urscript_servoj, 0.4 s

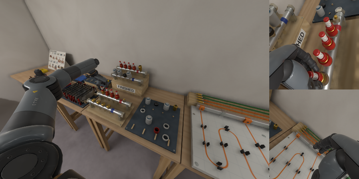R joints 74 138 -42 134 121 -68 27, 401 -364 404, -1 0 -100, 100 0 -1, 96, tips 17 -13 122, 29 106 123, 6 107 125, -18 107 121. L joints 69 74 -70 52 120 -73 -60, 615 527 129, -13 14 -98, -65 73 19, 18, tips 17 -28 123, 25 -64 124, 6 -62 124, -14 -43 56. Torso joints 666. Base. Head 22 36. Camera 131 33 577, 75 30 -58, 37 -93 0
servoj([1.2958, 2.4143, -0.7323, 2.3331, 2.1164, -1.1877, 0.4664]) # right
rq_move(0) # right
set_thumb([0.017, -0.013, 0.122]) # right
set_index([0.029, 0.106, 0.123]) # right
set_middle([0.006, 0.107, 0.125]) # right
set_ring([-0.018, 0.107, 0.121]) # right
servoj([1.2097, 1.2985, -1.2287, 0.9003, 2.0887, -1.2809, -1.0546]) # left
rq_move(207) # left
set_thumb([0.017, -0.028, 0.123]) # left
set_index([0.025, -0.064, 0.124]) # left
set_middle([0.006, -0.062, 0.124]) # left
set_ring([-0.014, -0.043, 0.056]) # left
set_torso([0.666])
set_base([0.000, 0.000, 0.0000])
set_head([0.3840, 0.6210])

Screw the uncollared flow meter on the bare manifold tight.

servoj([1.2961, 2.4153, -0.7342, 2.3326, 2.1169, -1.1868, 0.4644]) # right
servoj([1.2050, 1.4827, -1.3411, 1.2695, 1.8765, -0.9827, -0.2344]) # left
rq_move(190) # left
set_thumb([0.018, -0.026, 0.124]) # left
set_index([0.025, -0.068, 0.124]) # left
set_middle([0.006, -0.065, 0.124]) # left
set_ring([-0.014, -0.041, 0.056]) # left
set_base([0.000, 0.000, -0.0002])
